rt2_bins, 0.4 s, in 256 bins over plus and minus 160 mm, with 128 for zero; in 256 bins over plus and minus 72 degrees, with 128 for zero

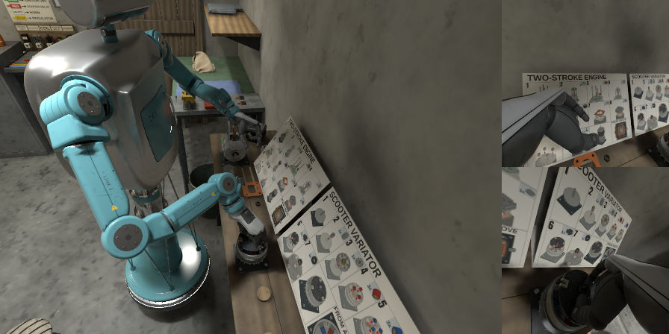R 460 -259 109, 3 -2 -100, 82 -57 3, 10, tips 18 30 106, 18 63 108, 6 45 62. L 432 90 231, 19 -72 -67, -97 -25 0, 15, tips 15 -26 124, 15 -69 125, 6 -44 74. Base. Camera 445 -732 836, -1 75 -66, 100 6 6

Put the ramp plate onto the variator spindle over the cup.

0 128 128 119 128 128 128 255 128 128 128 128 128 128 128 128 128 128 128 128 128 128 128 215 128 128 128 128 128 128 128 128 128 128 128 128
